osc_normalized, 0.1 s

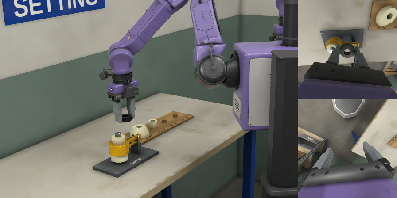R 351 -77 283, 0 0 -100, 0 100 0, 94. L 140 527 154, 1 -1 -100, 60 -80 1, 43. Base. Camera -1397 468 697, 95 -1 -30, -3 -100 -4

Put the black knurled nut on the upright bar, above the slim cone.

[0.000, 0.000, 0.000, 0.000, 0.000, 0.000, -1.00, -0.060, 0.027, -0.019, -0.001, -0.005, 0.065, 0.31, 0.000, 0.000, 0.000]
